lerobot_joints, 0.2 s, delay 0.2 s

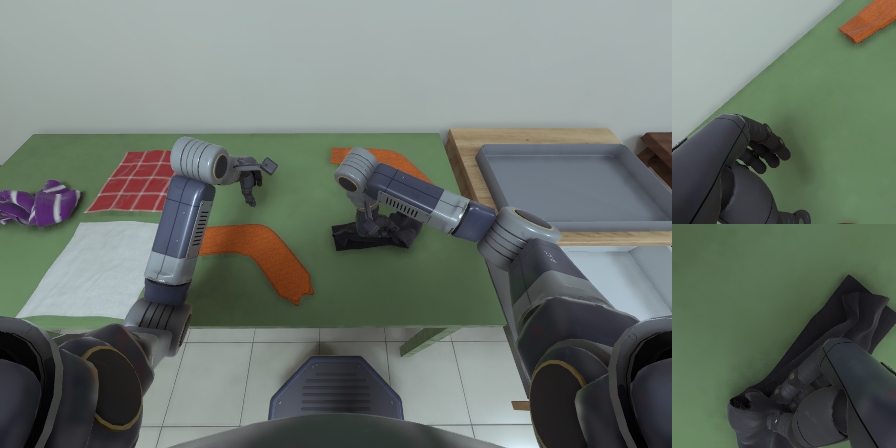R joints 17 61 -81 78 48 -106 -39, 464 -144 839, 9 -81 -58, -6 57 -82, 0, tips 14 35 125, 21 50 125, 1 50 127, -12 47 122, -28 49 109. L joints 34 36 -43 100 17 -89 16, 544 208 903, 0 0 -100, -100 0 0, 53, tips 15 -13 125, 21 -81 126, 4 -81 125, -13 -81 122, -27 -83 109. Torso joints 562. Base. Head 0 56. Camera 105 0 1411, 56 0 -83, 0 -100 0
{"right_j1.pos": 16.8, "right_j2.pos": 60.6, "right_j3.pos": -80.8, "right_j4.pos": 78.3, "right_j5.pos": 48.0, "right_j6.pos": -105.8, "right_j7.pos": -39.2, "right_grip.pos": 0, "right_thumb_x.pos": 14.0, "right_thumb_y.pos": 34.6, "right_thumb_z.pos": 125.3, "right_index_x.pos": 21.3, "right_index_y.pos": 49.7, "right_index_z.pos": 125.5, "right_middle_x.pos": 1.5, "right_middle_y.pos": 49.6, "right_middle_z.pos": 126.7, "right_ring_x.pos": -12.1, "right_ring_y.pos": 46.9, "right_ring_z.pos": 121.6, "right_little_x.pos": -27.6, "right_little_y.pos": 48.5, "right_little_z.pos": 109.4, "left_j1.pos": 34.4, "left_j2.pos": 35.7, "left_j3.pos": -43.1, "left_j4.pos": 99.8, "left_j5.pos": 17.0, "left_j6.pos": -88.8, "left_j7.pos": 16.3, "left_grip.pos": 55, "left_thumb_x.pos": 15.1, "left_thumb_y.pos": -13.2, "left_thumb_z.pos": 124.6, "left_index_x.pos": 20.5, "left_index_y.pos": -80.8, "left_index_z.pos": 125.7, "left_middle_x.pos": 4.3, "left_middle_y.pos": -80.7, "left_middle_z.pos": 125.3, "left_ring_x.pos": -12.6, "left_ring_y.pos": -81.0, "left_ring_z.pos": 121.5, "left_little_x.pos": -27.5, "left_little_y.pos": -82.6, "left_little_z.pos": 109.4, "t1.pos": 561.7, "forward.pos": 0.0, "left.pos": 0.0, "turn_left.pos": 0.0, "pan.pos": -0.1, "tilt.pos": 56.0}

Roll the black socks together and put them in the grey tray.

{"right_j1.pos": 12.9, "right_j2.pos": 60.2, "right_j3.pos": -81.2, "right_j4.pos": 75.1, "right_j5.pos": 47.0, "right_j6.pos": -105.6, "right_j7.pos": -37.8, "right_grip.pos": 0, "right_thumb_x.pos": 19.3, "right_thumb_y.pos": 72.7, "right_thumb_z.pos": 106.7, "right_index_x.pos": 18.9, "right_index_y.pos": 30.9, "right_index_z.pos": 116.7, "right_middle_x.pos": 4.6, "right_middle_y.pos": 38.0, "right_middle_z.pos": 120.1, "right_ring_x.pos": -12.1, "right_ring_y.pos": 47.6, "right_ring_z.pos": 121.6, "right_little_x.pos": -27.5, "right_little_y.pos": 48.5, "right_little_z.pos": 109.4, "left_j1.pos": 34.4, "left_j2.pos": 35.7, "left_j3.pos": -43.1, "left_j4.pos": 99.8, "left_j5.pos": 17.0, "left_j6.pos": -88.8, "left_j7.pos": 16.3, "left_grip.pos": 55, "left_thumb_x.pos": 15.1, "left_thumb_y.pos": -12.9, "left_thumb_z.pos": 124.7, "left_index_x.pos": 21.0, "left_index_y.pos": -80.5, "left_index_z.pos": 125.4, "left_middle_x.pos": 4.4, "left_middle_y.pos": -80.9, "left_middle_z.pos": 125.4, "left_ring_x.pos": -12.6, "left_ring_y.pos": -81.2, "left_ring_z.pos": 121.6, "left_little_x.pos": -27.4, "left_little_y.pos": -82.8, "left_little_z.pos": 109.4, "t1.pos": 561.7, "forward.pos": 0.2, "left.pos": 0.2, "turn_left.pos": 0.0, "pan.pos": -0.1, "tilt.pos": 56.0}
